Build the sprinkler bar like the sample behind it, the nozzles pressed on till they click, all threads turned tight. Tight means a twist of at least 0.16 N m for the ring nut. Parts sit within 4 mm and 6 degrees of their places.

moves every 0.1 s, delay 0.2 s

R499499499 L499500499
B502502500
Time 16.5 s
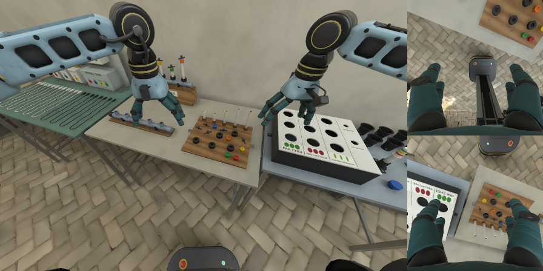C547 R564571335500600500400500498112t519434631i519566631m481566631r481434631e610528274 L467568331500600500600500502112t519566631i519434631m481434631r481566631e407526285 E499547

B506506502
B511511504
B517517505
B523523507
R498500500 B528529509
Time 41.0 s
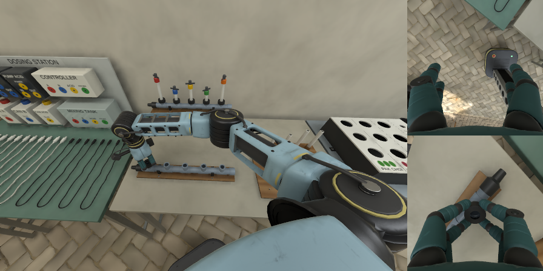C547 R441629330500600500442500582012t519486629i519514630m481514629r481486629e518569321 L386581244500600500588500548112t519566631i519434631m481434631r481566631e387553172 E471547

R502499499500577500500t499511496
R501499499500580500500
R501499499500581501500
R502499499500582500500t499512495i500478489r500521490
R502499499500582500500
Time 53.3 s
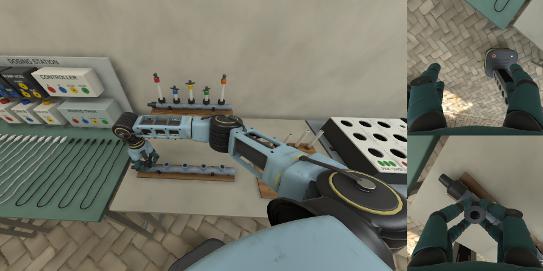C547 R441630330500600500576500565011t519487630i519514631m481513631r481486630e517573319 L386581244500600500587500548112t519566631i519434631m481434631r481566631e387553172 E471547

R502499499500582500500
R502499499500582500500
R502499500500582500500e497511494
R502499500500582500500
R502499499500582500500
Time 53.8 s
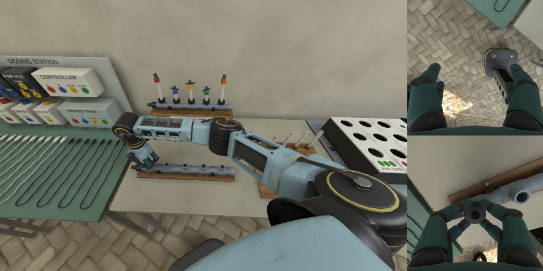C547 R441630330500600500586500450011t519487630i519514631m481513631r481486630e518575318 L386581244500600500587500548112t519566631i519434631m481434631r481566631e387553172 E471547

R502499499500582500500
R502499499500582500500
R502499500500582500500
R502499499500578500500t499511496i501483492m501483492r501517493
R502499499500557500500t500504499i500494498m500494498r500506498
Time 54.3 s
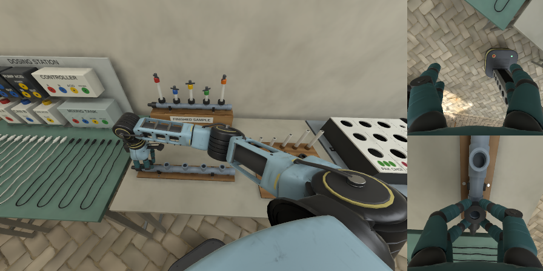C547 R441631330500600500503500400011t519487630i519514631m481513631r481486630e517580316 L386581244500600500587500548112t519566631i519434631m481434631r481566631e387553172 E471547

R502499499500533500500t500499500i500501500m500501500r500499500
Rt500497500i500503500m500503500r500497500
R502499499t500496500i500504500m500504500r500496500
Rt499491500i500508500m500509500r500491500
Ri500508500m500510500r500491500
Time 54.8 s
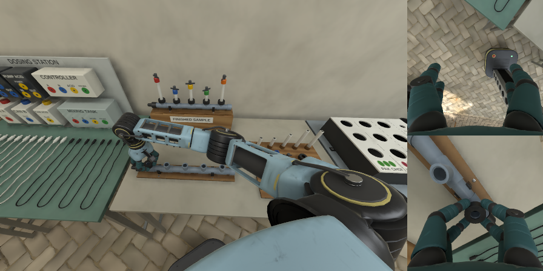C547 R441631330500600500437500423016t519485631i519517631m481516631r481484631e517582315 L386581244500600500587500548112t519566631i519434631m481434631r481566631e387553172 E471547

Ri500505500r500495500
R501499500i500501500m500502500r500499500
Rm500499500
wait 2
R501492499
R503483500
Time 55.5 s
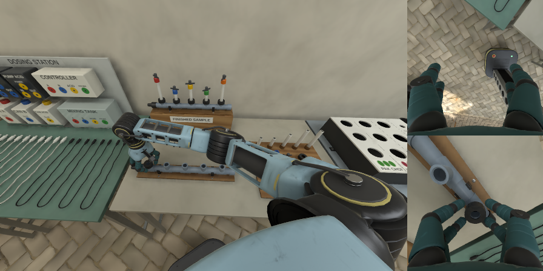C547 R441631330500600500436500423033t518476631i519524631m481525631r481476631e517582315 L386581244500600500587500548112t519566631i519434631m481434631r481566631e387553172 E471547

R514466500500495500500
R530455502500489500500
R552458505500481500500e547483530
R571470509500473500500i500498500m500499500r500501500e568478535
R584487510499467499500t500504499i500493498m500494498r500506498e582479531
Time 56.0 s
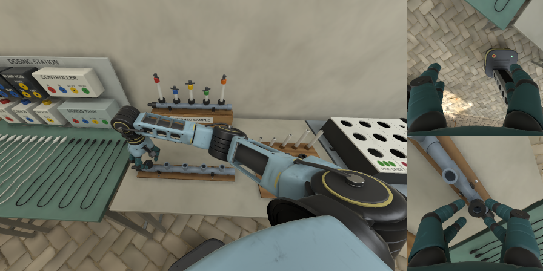C547 R443624330500600500438500422033t518476631i519524631m481524631r481476631e520580318 L386581244500600500588500548112t519566631i519434631m481434631r481566631e387553172 E471547

R591499511499463498500t500501500i500499500m500499500r500501500e587486520
R592505510499459498500i500501500e589494507
R593508509499457498500m500502501r500498501e589494497
R593509506499455499500i500502500
R593510502499453499500
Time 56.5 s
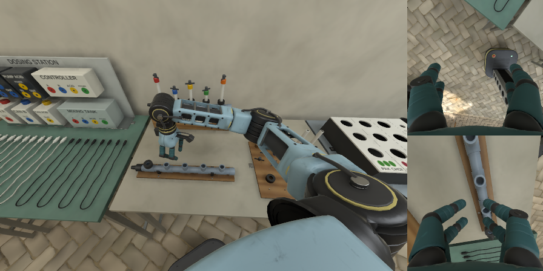C547 R474616334499600501478501402028t518477631i519522631m481522631r481478631e550574328 L385581244500600500588500548112t519566631i519434631m481434631r481566631e387553172 E471547

R593510497499452499500
R593510492500451498500
R592510487500452499500
R591510482500453499500
R590509477500454499500
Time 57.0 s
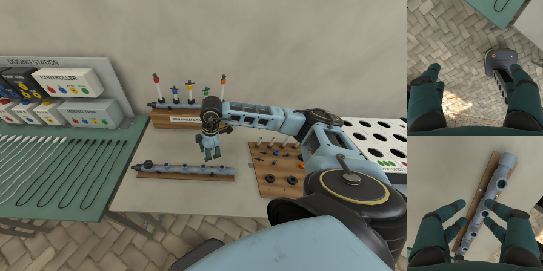C547 R510620335499600500540501408030t518477631i519523631m481523631r481477631e585569320 L385581244500600500587500548112t519566631i519434631m481434631r481566631e387553172 E471547

R589509474500455498500
R588509472500458499500e541440423
R586508472499461499500
R580509474499466499500
R572510478500471499500
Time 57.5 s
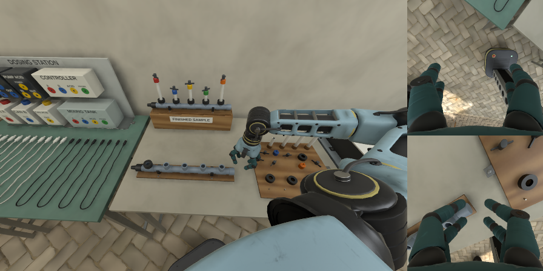C547 R545624327500600501586501449031t518477631i519523631m481523631r481477631e611548294 L385581244500600500587500548112t519566631i519434631m481434631r481566631e386553173 E471547

R557512484500479499500
R540512490500485499500
R523510495
R512506498
hold
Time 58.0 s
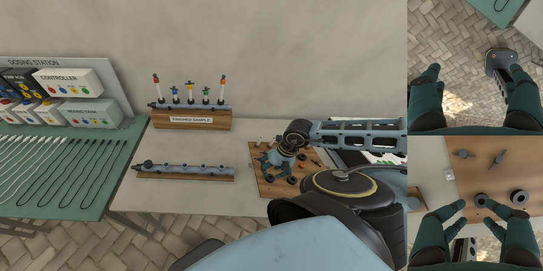C547 R571629320500600500599500484031t518477631i519523631m481523631r481477631e615532272 L385581244500600500587500548112t519566631i519434631m481434631r481566631e386553173 E471547

hold
hold
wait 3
R499500499
R498500500
hold
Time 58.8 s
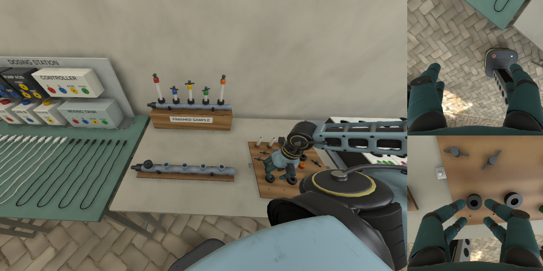C547 R574630319501600500599499487031t518477631i519523631m481523631r481477631e614531271 L385581244500600500587500548112t519566631i519434631m481434631r481566631e386553173 E471547

hold
hold
hold
R501506499500500501500
R501513498
R501522498
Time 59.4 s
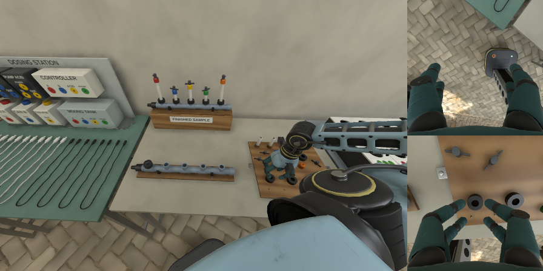C547 R574630319501600500599499487031t518477631i519523631m481523631r481477631e614532272 L385581244500600500587500548112t519566631i519434631m481434631r481566631e386553173 E471547

R501528498
R500527499
R500521499
R500513499
R500506499
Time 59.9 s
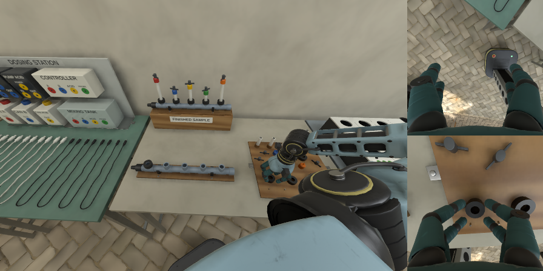C547 R574638319500600500599500487031t518477631i519523631m481523631r481477631e614535277 L385581244500600500588500548112t519566631i519434631m481434631r481566631e386553173 E471547

hold
Rt500505500i500495500m500494500r500506500
Rt500511500i500489500m500488500r500512500
Rt500511500i500489500
Rt500503500i500495499m500495499r500505499
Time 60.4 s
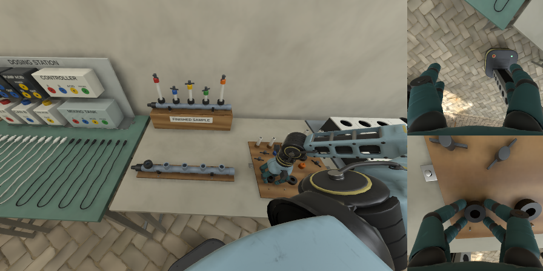C547 R574642319500600500599500487026t518480631i519521631m481520631r481480631e614536279 L385581244500600500587500548112t519566631i519434631m481434631r481566631e386553173 E471547

Rt500504497i500491496m500491495r500508496
Rt500508495i500485493m500484492r500514493
Rm500485493
Rt500508497i500487495m500487495
Ri500488495
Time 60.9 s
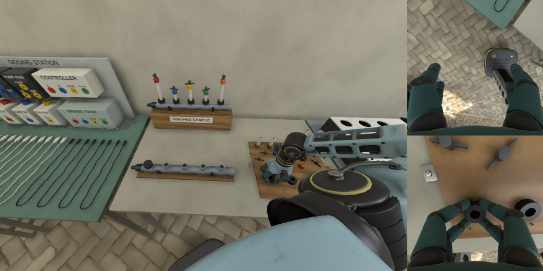C547 R574642319500600500599500487014t519485630i519515630m481514630r481486630e614536279 L385581244500600500588500548112t519566631i519434631m481434631r481566631e386553173 E471547

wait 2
R500493500
R498484500500499500500
R486471504500492500500e501496492
R470462508500484500500e501504499
R450463515500474500500
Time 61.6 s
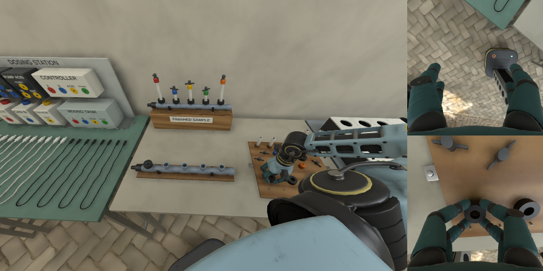C547 R574640319500600500599500488014t519485630i519515630m481514630r481486630e614535278 L385581244500600500587500548112t519566631i519434631m481434631r481566631e386553173 E471547

R435470521500466500500
R426479526500459500500
R422484528500454501500
R420486527500451501500
R418486523501449501500
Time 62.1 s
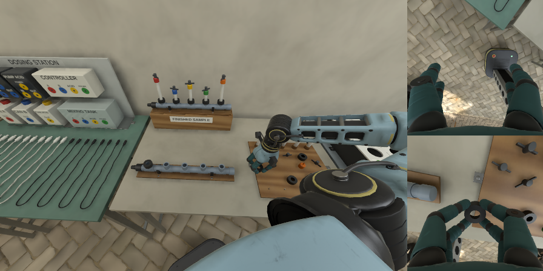C547 R558628324501600500599500516014t519485630i519515630m481514630r481486630e613542287 L385581244500600500587500548112t519566631i519434631m481434631r481566631e386553173 E471547

R417486518501447501500e444551562
R416486512501445501500
R415486505501444501500
R415486499501445501500
R415486493500446501500
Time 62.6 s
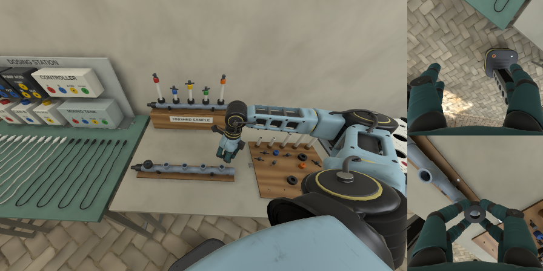C547 R523622335500600499560500580014t519485630i519515630m481514630r481486630e596564313 L385581244500600500588500548112t519566631i519434631m481434631r481566631e386553173 E471547

R416486489500448501500
R416487486501450501500
R418488484501454501500
R422490485501459501500
R430493488500466501500
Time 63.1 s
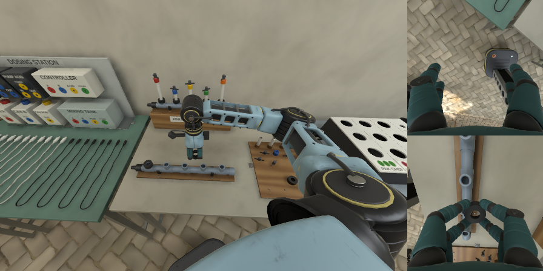C547 R493618334501600499498501600014t519485630i519515630m481514630r481486630e565572327 L385581244500600500588500548112t519566631i519434631m481434631r481566631e387553172 E471547

R446498492500475501500
R462503495500483501500
R479505498
hold
hold
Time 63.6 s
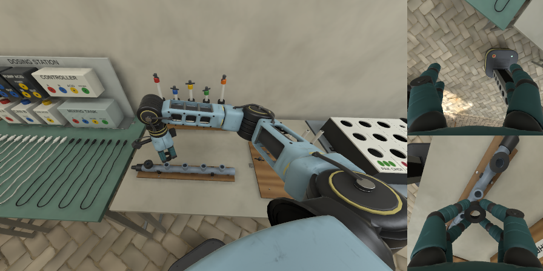C547 R464615329501600499448501586014t519485630i519515630m481514630r481486630e539571328 L385581244500600500587500548112t519566631i519434631m481434631r481566631e387553172 E471547

R500500500
R501500500501500501500
hold
hold
R502505500500498500500
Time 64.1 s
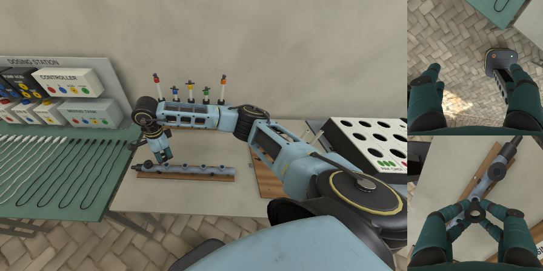C547 R461616329501600500445501584014t519485630i519515630m481514630r481486630e536571328 L385581244500600500588500548112t519566631i519434631m481434631r481566631e387553172 E471547

R502511500500496500500
R502519500500492500500
R502525500500490501500
R502524499500490501500
R502520500500492501500t500507498i501487495m501487495
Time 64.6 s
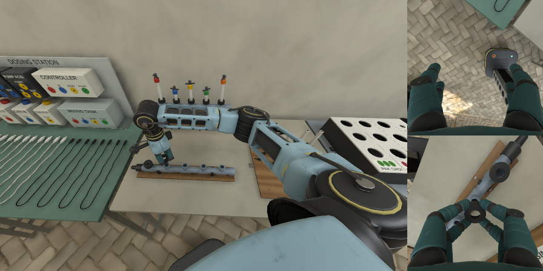C547 R461620329500600500441500581014t519485630i519515630m481514630r481486630e537572327 L385581244500600500587500548112t519566631i519434631m481434631r481566631e387553172 E471547

R501515499
R501512499500497500500
R501509499
R501507500
R502505500
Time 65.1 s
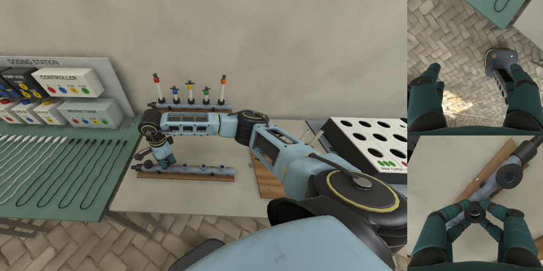C547 R461627329500600500434500575014t519485630i519515630m481514630r481486630e538575327 L385581244500600500588500548112t519566631i519434631m481434631r481566631e387553172 E471547

hold
hold
R501501500500525500500t499509497i501484493m501485493r501516493
R501501500500550500500t499511495i501480490m501481491r501520490
R501501499500570500500t499512495i501480490m501480490r501521490
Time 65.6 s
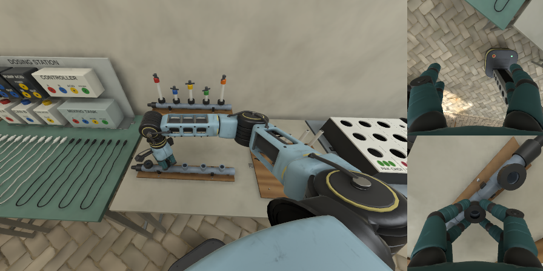C547 R461629329500600500434500575014t519485630i519515630m481514630r481486630e538575327 L385581244500600500587500548112t519566631i519434631m481434631r481566631e387553173 E471547

R501501499500578500500i501481491m501481491r501521490
R501501499500581500500i501481490m501480490r501520490
R501501499500582500500i501481491m501480491r501520490e498514494
R501501499500583500500
R501501499500583500500
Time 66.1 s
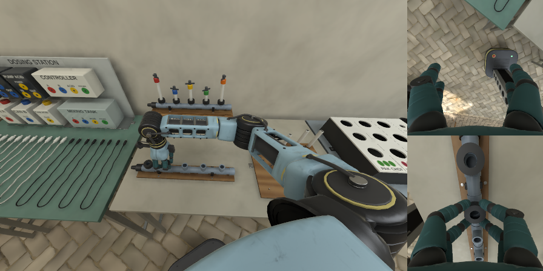C547 R461629329500600500522500598012t519485630i519514630m481514630r481486630e537578325 L385581244500600500588500548112t519566631i519434631m481434631r481566631e387553172 E471547

R501501499500583500500
R501501499500583500500e496516491
R500501499500583500500
R500501499500583500500
R500501499500583500500e496508495
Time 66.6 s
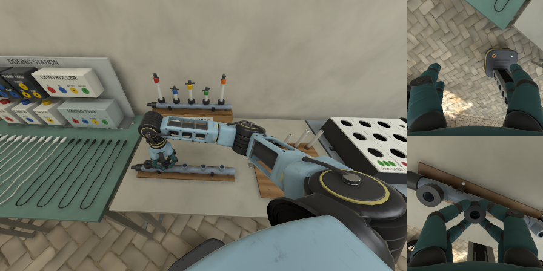C547 R461629329500600500594500534013t519486630i519514630m481514630r481486630e537583323 L385581244500600500587500548112t519566631i519434631m481434631r481566631e387553172 E471547

R500501499500582500500
R500501500500582500500e497502498
R500501500500583500500
R500501500500583500500e498500500
R500501500500583500500
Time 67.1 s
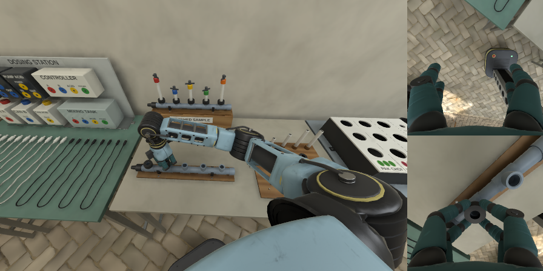C547 R461629329500600500563500423013t519486630i519514630m481514630r481486630e536587321 L385581244500600500587500548112t519566631i519434631m481434631r481566631e387553173 E471547

R500501500500583500500e499499501
R500501500500579500500t500509496i501485493m501485493r501515493
R500501500500558500500t500503499i500495498m500495498r500505498
Rt500499500i500501500m500501500r500499500
Rt500497500i500503500m500503500r500497500
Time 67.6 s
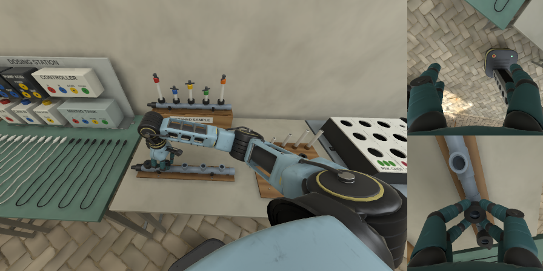C547 R461629329500600500460500408013t519485629i519514630m481514630r481486630e535588320 L385581244500600500587500548112t519566631i519434631m481434631r481566631e387553173 E471547

Rt500495500i500505500m500505500r500496500
Rt500493501i500507501m500509501r500493501
Rt499492501i500508501r500493501
R502499500t500496501i500505501
Rm500502500
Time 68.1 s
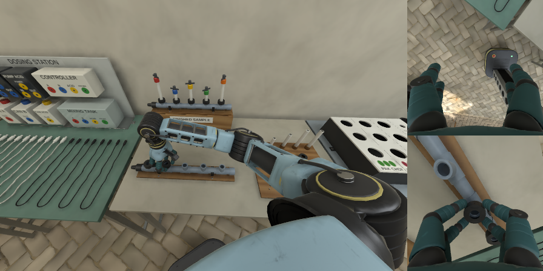C547 R460629329500600500443500418024t519479630i519520630m481519630r481481630e535588320 L385581244500600500587500548112t519566631i519434631m481434631r481566631e387553173 E471547

Rt500501500
Rt500501500
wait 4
R502499499
hold
hold
hold
R502499500500476500500
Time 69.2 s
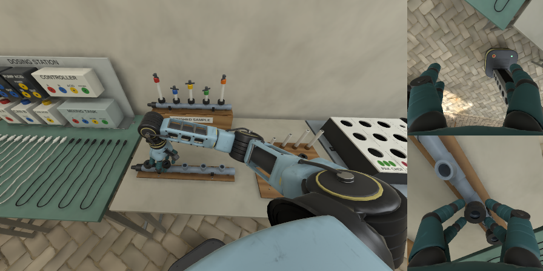C547 R461629329500600500443500418032t519476631i519524631m481524631r481476631e535589320 L385581244500600500587500548112t519566631i519434631m481434631r481566631e387553172 E471547

R502499500500451500500
R502499500500431500500
R502500499500423500500
R502500499500420500500
R501500499500419500500
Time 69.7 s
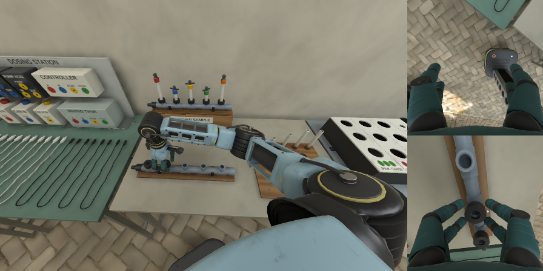C547 R461629329500600500479500402032t519476631i519524631m481524631r481476631e536586321 L385581244500600500587500548112t519566631i519434631m481434631r481566631e387553172 E471547

R501499500500418500500
R502499500500418500500
R502499500500418500500
R502499499500418500500
R501500499499418500500
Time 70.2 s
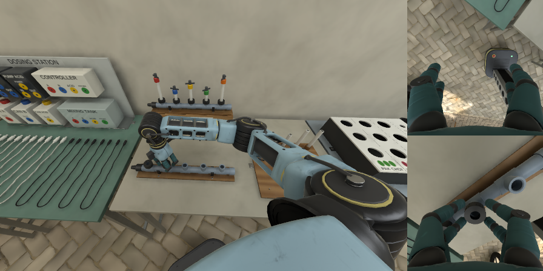C547 R461629329500600501585500447032t519476631i519524631m481524631r481476631e537580324 L385581244500600500587500548112t519566631i519434631m481434631r481566631e387553172 E471547

R501499500500418500500
R502500500500418500500
R502499500500419501500
R502499500499419501500
R502499499499418500500
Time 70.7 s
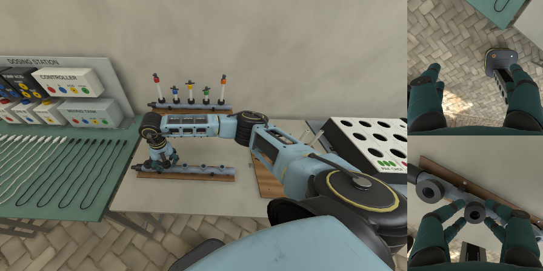C547 R461629329500600501585499553032t519476631i519524631m481524631r481476631e538575326 L385581244500600500587500548112t519566631i519434631m481434631r481566631e387553172 E471547

R501499499500418500500
R501500499500418500500
R501500500500418500500
R502499500500422500500t500505500i500494500m500494500r500505500
R502499500500443500500t500511500i500488500m500488500r500512500
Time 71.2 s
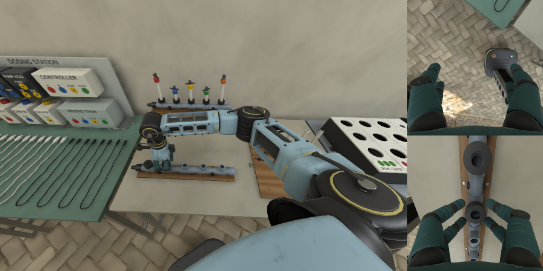C547 R461629329500600500489500599032t519476631i519524631m481524631r481476631e538571328 L385581244500600500588500548112t519566631i519434631m481434631r481566631e387553172 E471547

Rt500506500i500493500m500494500r500506500
R501500500500486500500t500504499i500493498m500493498r500507498
Rt500508496i500485493m500488494r500512494
Rt500509496i500483493m500486494r500514494
R502499499500504500500t500510496i500483493m500486494r500514494
